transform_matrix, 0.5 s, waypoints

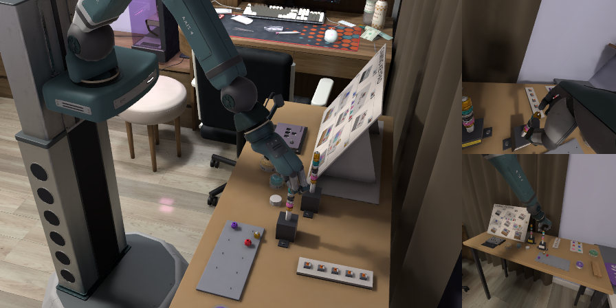R 656 -122 147, 15 23 -96, 82 -57 0, 11, tips 18 28 107, 17 65 108, 6 43 74. Camera 866 -936 828, -33 74 -58, 91 41 1
matrix: 0.544 0.825 0.155 0.656 0.792 -0.565 0.230 -0.122 0.277 -0.002 -0.961 0.147; gripper: 0.011; thumb: 0.018 0.028 0.107; index: 0.017 0.065 0.108; middle: 0.006 0.043 0.074

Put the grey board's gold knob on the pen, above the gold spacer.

matrix: 0.517 0.849 0.106 0.622 0.835 -0.528 0.155 -0.157 0.188 0.008 -0.982 0.134; thumb: 0.017 0.028 0.107; middle: 0.006 0.044 0.073
